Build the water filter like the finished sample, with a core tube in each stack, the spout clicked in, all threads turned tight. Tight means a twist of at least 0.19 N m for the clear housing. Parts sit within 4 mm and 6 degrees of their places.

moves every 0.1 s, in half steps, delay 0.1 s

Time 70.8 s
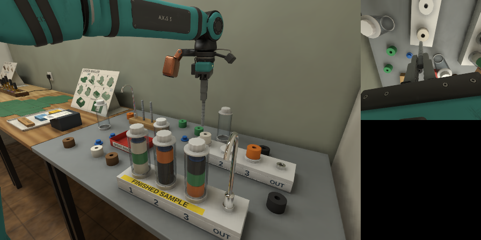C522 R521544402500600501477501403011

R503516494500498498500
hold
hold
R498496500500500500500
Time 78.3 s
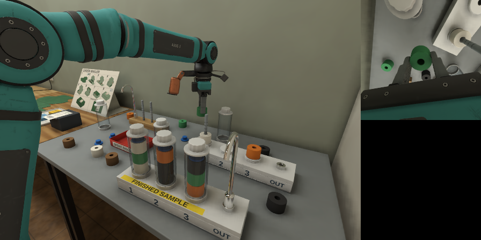C522 R522558424500600501501501400041

R502424400498528500500
R501440402498526500500
R501460410500524500500
R500494436500518500500
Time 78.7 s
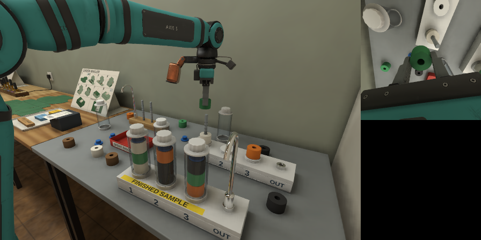C522 R522546407500600500485500401041

R498520462
R497526486
hold
hold
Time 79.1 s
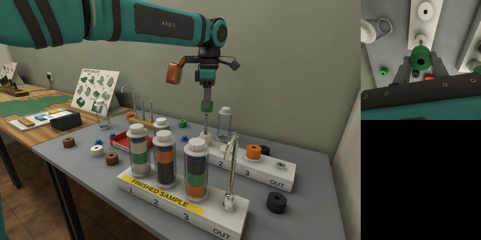C522 R522549401500600500479500402041

hold
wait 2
R498510500
R498526500
R498548500
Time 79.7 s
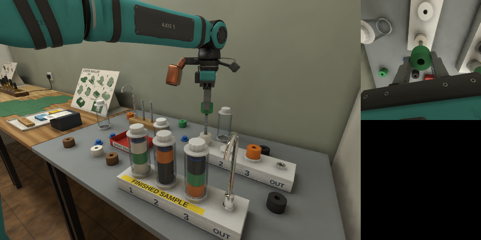C522 R522550401500600500479500402041

R496564498
R496580498
R496586498
R498574500
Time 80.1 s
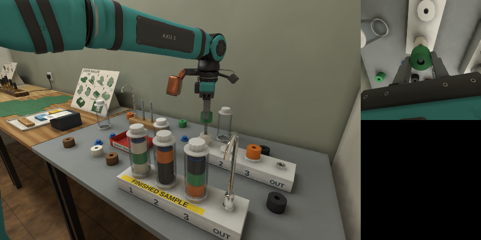C522 R522562401500600500479500402041

R498554500
R498526500
hold
hold
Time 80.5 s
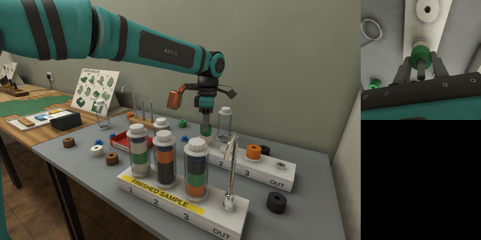C522 R522571401500600500479500402041

hold
R498498500500500500517
hold
hold
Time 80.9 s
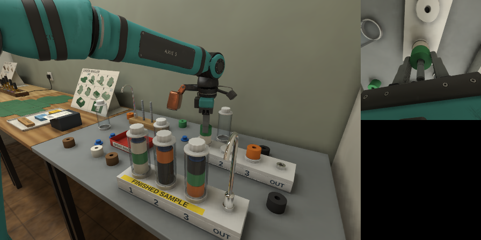C522 R522571401500600500479500402057

hold
R496494498
R496470498
R496436498
R484400498500506498500
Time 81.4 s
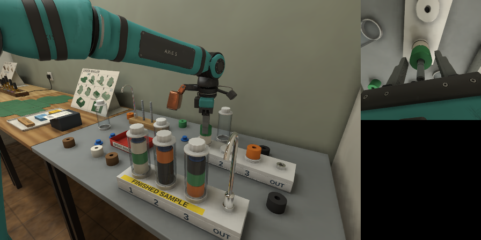C522 R522569401500600500479500402058

R468382499500510498500
R434392500500522500500
R402418499500530500500
R376452498500540500500
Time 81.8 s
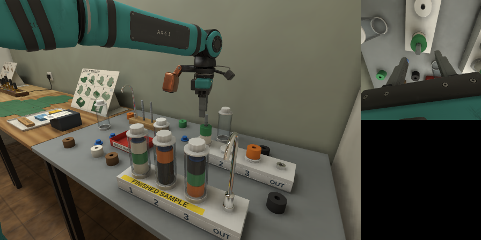C522 R516551401500600500471500404058

R363480499500544500500
R361502499500544500500
R361516499500544500500
R361526499500544500500
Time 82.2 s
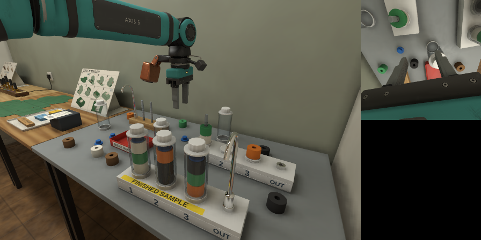C522 R493548401501600500447500415058

R361534499502544502500
R363540499502544502500
R366546497502542502500
R368548497502542500500
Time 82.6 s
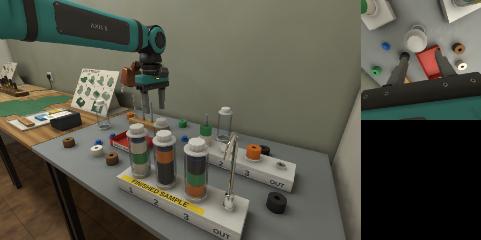C522 R469554401501600500427500432058

R370552497502542502500
R371556500502542502500
R373560500500540502500
R375564500500540502500
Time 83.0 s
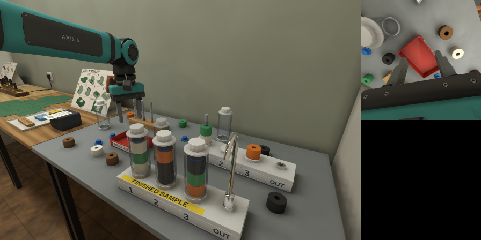C522 R447563401501600500412501453058

R376566498500540500500
R380572498502538500500
R384576499502536500500
R408576499502530502500
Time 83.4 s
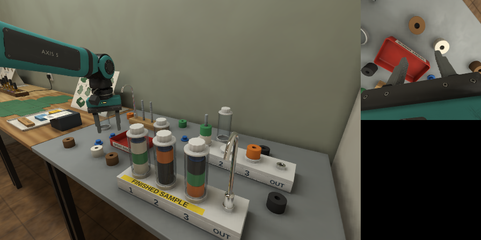C522 R426575401501600500403501475058

R434570498502520502500
R466550499502512502500
R484526498
hold
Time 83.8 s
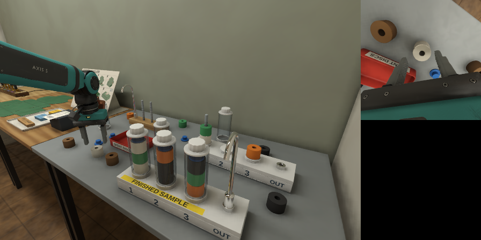C522 R415586401501600500401501487058

hold
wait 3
R502500498
hold
hold
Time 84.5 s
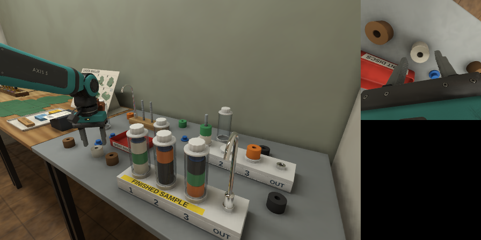C522 R415587401500600500401500487058

hold
R500514496
R500528496
R500536496
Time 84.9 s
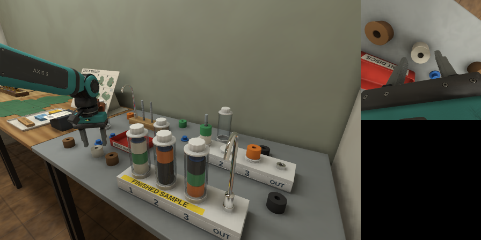C522 R415589400500600500401500487058

R500532498
R500522498
R500514498500500500460
R500506498500500500460
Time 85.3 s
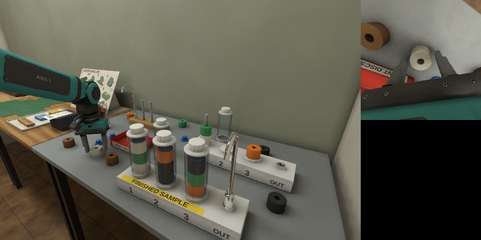C522 R415594400500600500401500487046

R500502498500500500460
R500502498500500500490
R500502498500500500490
R500502498500500500490
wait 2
R500496498
R504468498
R512434499500502500500
R530400499500510500500
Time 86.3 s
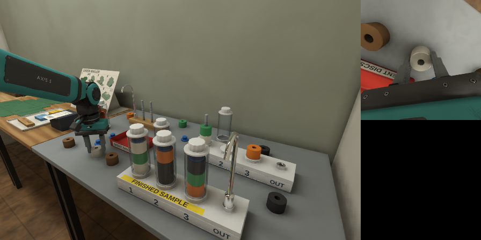C522 R415592400500600500401500487041

R548388499500516500500
R570390499500524500500
R589398499500528500500
R603410498500534500500
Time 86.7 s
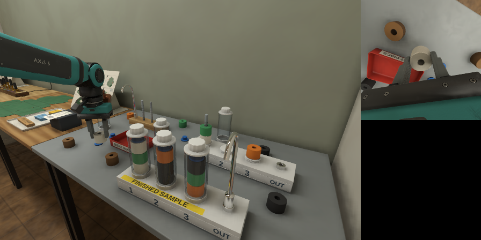C522 R424574400500600500400500498041

R611420499500536498500
R617428497498538498500
R621436498498538498500
R627444498498540498500
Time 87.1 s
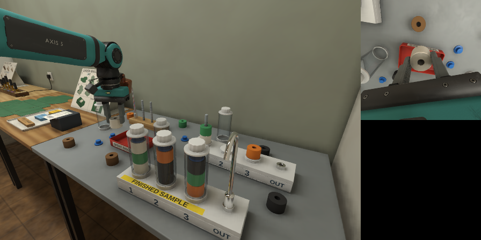C522 R443560400499600500402499519041

R629450500500542498500
R631454501500542498500
R631460501500542498500
R633464499500542498500
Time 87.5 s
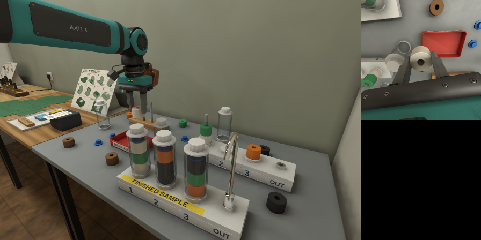C522 R465551400499600501410499543041

R633468499498544498500
R635472499498544500500
R635476499498544500500
R635482499500544500500
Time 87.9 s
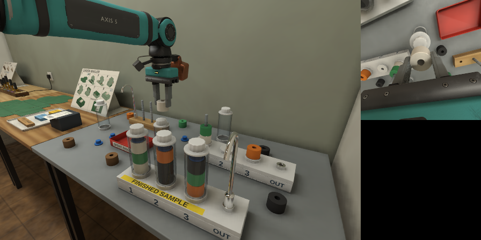C522 R488546400499600500424499565041

R635488499500544498500
R633496501500544498500
R625506500498540498500
R594522501498530498500
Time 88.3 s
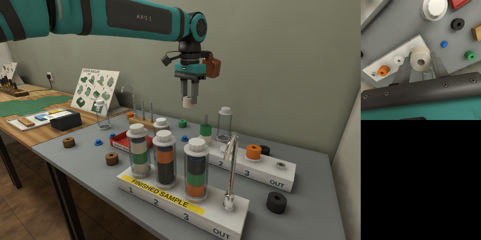C522 R512544400499600500444499583041

R558534500500520498500
R524530500
hold
hold
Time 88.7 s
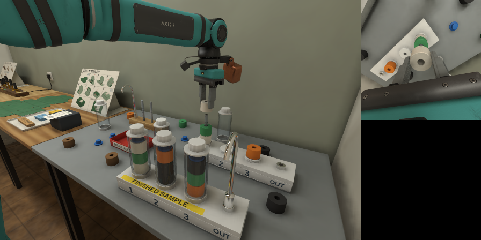C522 R522549400500600500454500589041

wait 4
R496496500
hold
hold
R496510500
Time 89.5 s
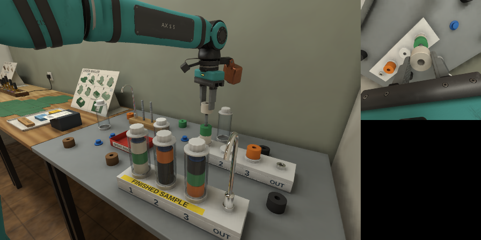C522 R522549401500600500454500589041

R496526500
R496548500
R496562500
R496562500
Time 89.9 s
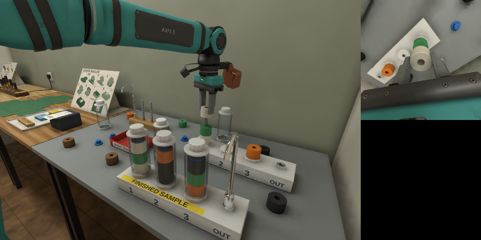C522 R522556401500600500454500589041

R496550500
R498528500
hold
hold
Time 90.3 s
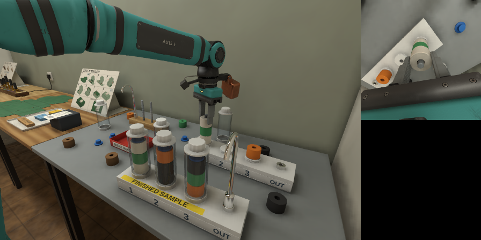C522 R522563401500600500454500589041

R498498500500500500517
hold
hold
hold
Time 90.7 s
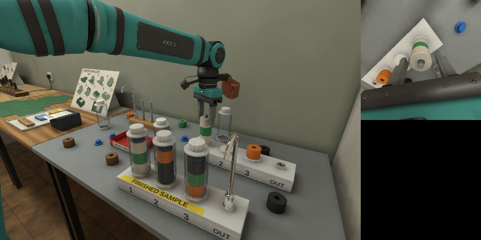C522 R522563401500600500454500589058

R498492498
R498466498
R496436500
R483420506500504500500
R468428519500510500500
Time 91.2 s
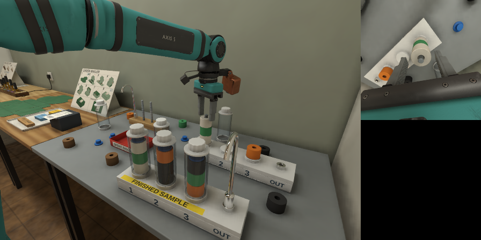C522 R522555401500600500454500589058

R442462537500520500500
R419498552500528500500
R401534563500532500500
R399552565500532500500
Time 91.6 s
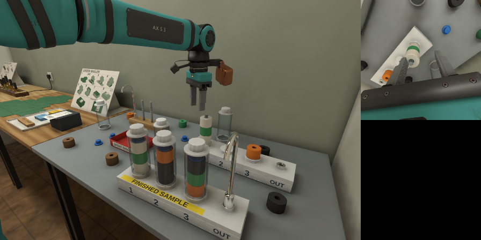C522 R510553409500600500468500595058

R401564563500532500500
R406570561500532500500
R408576559500532500500
R412582556500530500500
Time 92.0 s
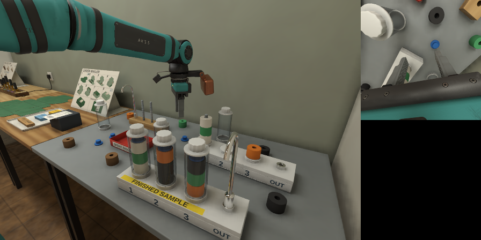C522 R493565420500600499487501599058

R417588552502528500500
R425592547502524500500
R444586535502518500500
R464572521502512500500
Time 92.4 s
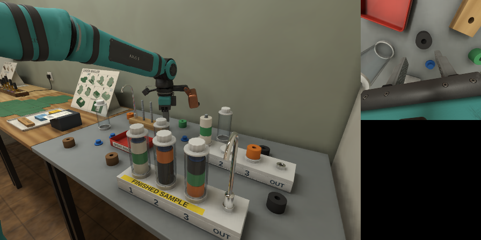C522 R480581429501600500502500600058

R483546508
hold
R498504500500500502500
hold
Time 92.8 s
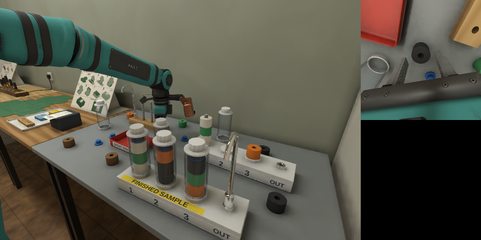C522 R478587430500600500505500600058

hold
R500512498
R500528498
R500536498
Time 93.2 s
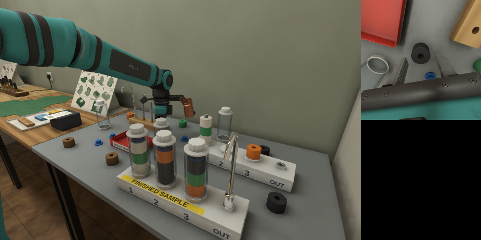C522 R478589430500600500505500600058

R498532500
R498520498
R498512498500500498460
R500506498500500498460
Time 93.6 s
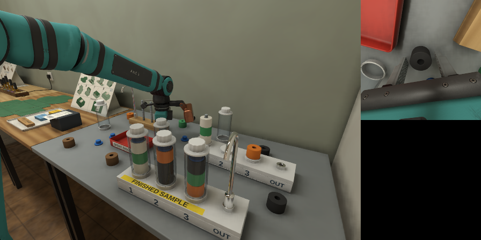C522 R478594430500600500505500600051

R500502500500500500460
R498502500500500500490
R498502500500500500490
R498502498500500500490
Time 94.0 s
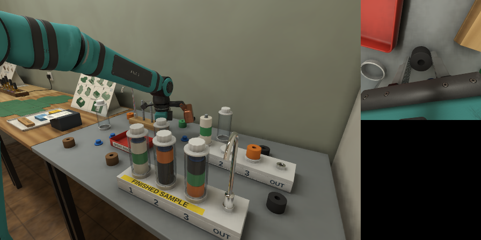C522 R478594430500600500505500600043

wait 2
R500496498
R500468500
R500432498
R507392493500502500500
R518374484502506500500
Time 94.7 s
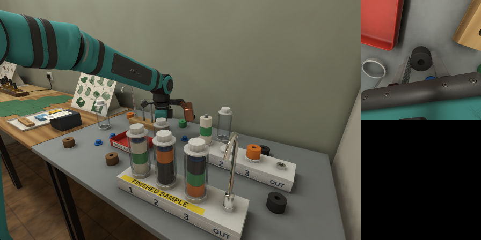C522 R478588430500600500505500600043

R539374472500512500500
R556382459500516500500
R573392449500520500500
R582402442500522500500
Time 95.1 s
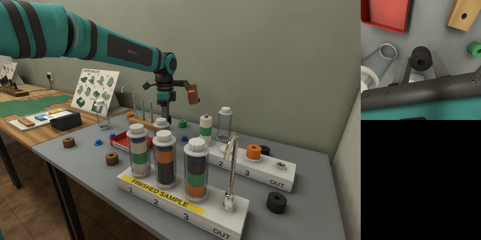C522 R485567425500600500512500599043

R591414436500526500500
R595424435498528498500
R601434431498528498500
R605444428498530498500
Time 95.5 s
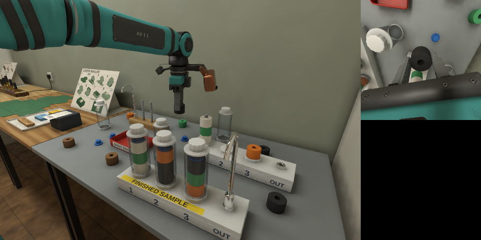C522 R501552414500600501527500596043

R610460424500530500500
R610476422500532500500
R610500422500532500500
R606526426498530498500
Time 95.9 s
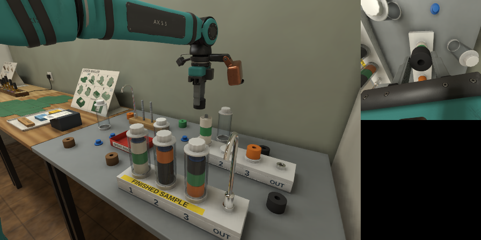C522 R520545402499600501544500590043

R595560435498526498500
R580586445498522498500
R556610459500516500500
R537622473500512500500
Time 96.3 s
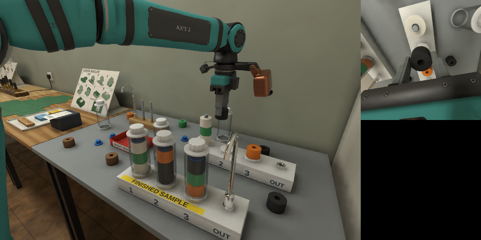C522 R537556390500600500558500582043

R517614486
R507592493
R498554496
R496522500500500498500
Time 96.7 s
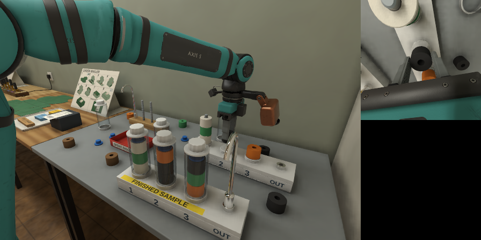C522 R541575388499600500561500579043

R498502500
hold
hold
R496508502
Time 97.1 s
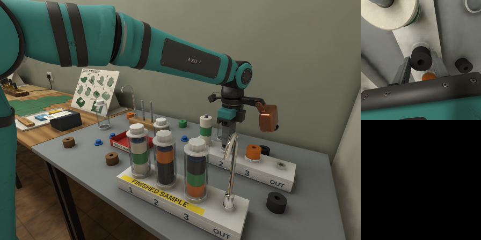C522 R541577388500600500561500579043

R496516502
R496516502
R498508500
hold
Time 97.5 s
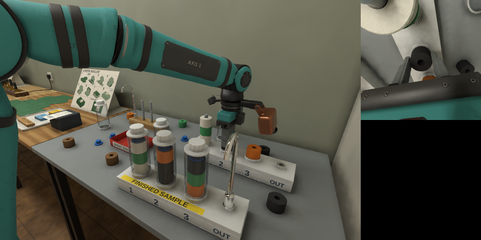C522 R541580388500600500561500579043

hold
R498498500500500500515
hold
hold
hold
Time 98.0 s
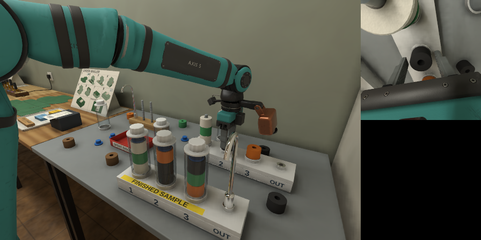C522 R541580388500600500561500579058

R496480500
R496448500
R492412501
R486386503500498500500
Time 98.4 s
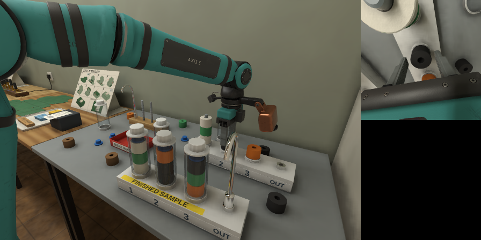C522 R540573388500600500561500579058

R467380511500496500478
R442386522500492500500
R414406534500490500500
R393432542500488500500
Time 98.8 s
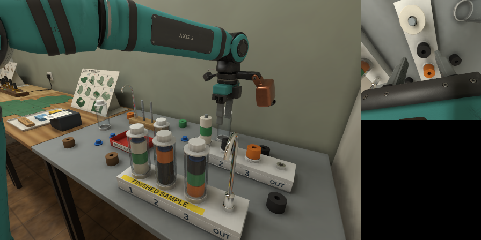C522 R532554392500600500558500582050

R383458545500486500500
R377478548500486500500
R375492550500486500500
R373504550500486500500
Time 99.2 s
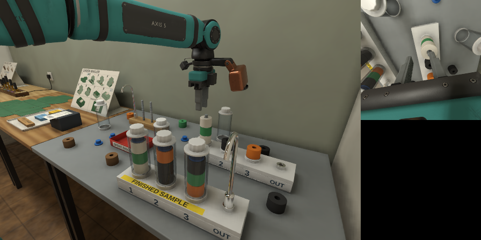C522 R512549400501600500551500586036

R373512550502484502500
R375520548502484502500
R377524548502484502500
R377530548500486500500
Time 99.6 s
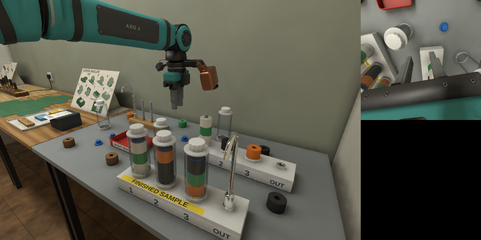C522 R490552409500600500543500590036

R377534548500486500500
R379538549500486500500
R379542547502486502500
R381544549502486502500
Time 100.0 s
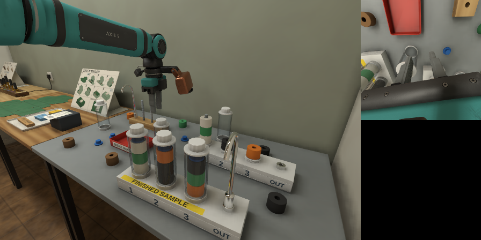C522 R469558418501600500535500594036

R383546547502486502500
R383548547500486500500
R385552547500486500500
R385556545500486502500
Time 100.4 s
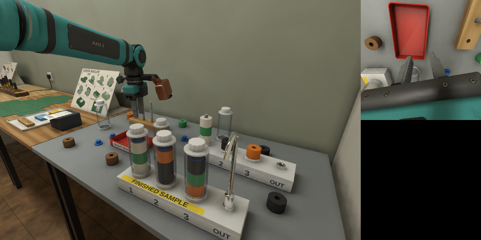C522 R449567426501600500527500596036

R387558545502486502500
R389560544502486502500
R389564544502488500500
R393570542500488502500
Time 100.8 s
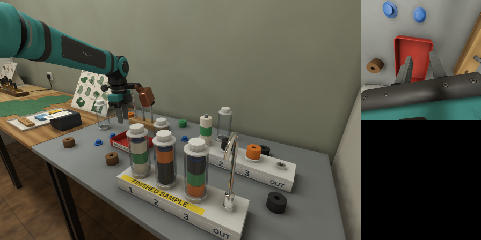C522 R430577434501600500519500598036

R408572537500490502500
R435570526500492502500
R462552514
R483530504502498500500
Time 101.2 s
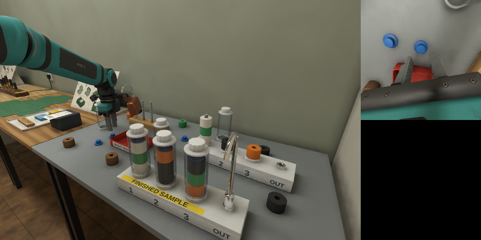C522 R417589439500600499514501599036

hold
hold
hold
hold
hold
